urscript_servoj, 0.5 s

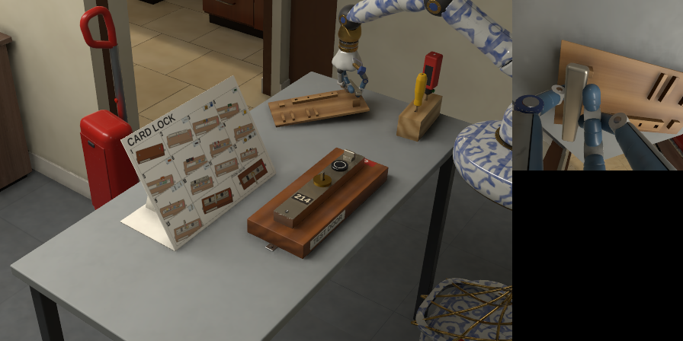R joints -11 52 -19 72 17 58 -41, 636 4 73, 1 0 -100, 86 52 0, 50, tips 0 -42 148, -21 -8 129, 26 -22 121. Torso joints 584. Base. Camera -385 1779 1151, 51 -65 -56, -79 -61 0
servoj([-0.1953, 0.9051, -0.3282, 1.2638, 0.3022, 1.0146, -0.7147])
rq_move(166)
set_thumb([0.000, -0.042, 0.148])
set_index([-0.021, -0.008, 0.129])
set_middle([0.026, -0.022, 0.121])
set_torso([0.584])
set_base([0.000, 0.000, 0.0000])

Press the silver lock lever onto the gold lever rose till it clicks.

servoj([-0.1778, 0.8859, -0.3077, 1.2930, 0.2762, 1.0034, -0.8112])
rq_move(168)
set_thumb([-0.001, -0.028, 0.145])
set_index([-0.032, -0.026, 0.107])
set_middle([0.023, -0.015, 0.128])
set_base([0.000, 0.000, -0.0003])
